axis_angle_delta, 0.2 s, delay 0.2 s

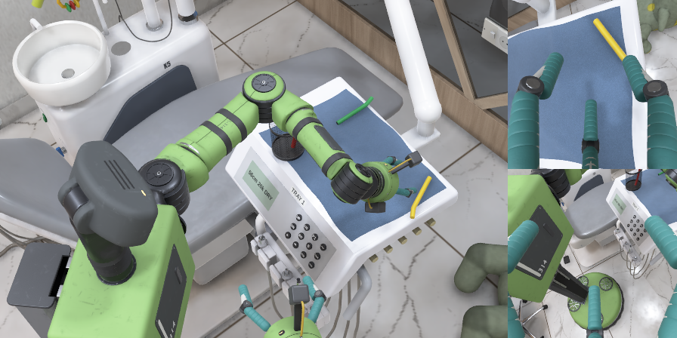R 330 -54 1421, -39 84 -37, 82 50 28, 102. L 520 399 1120, 40 57 -72, 80 -59 -2, 64. Camera 478 -560 2446, -17 58 -80, 98 14 -10

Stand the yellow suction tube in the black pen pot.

right position: 0.0 0.0 0.0; rotation: 0.71 0.33 0.62 0.1
left position: 5.0 -3.0 -3.1; rotation: 0.52 0.79 -0.33 21.4
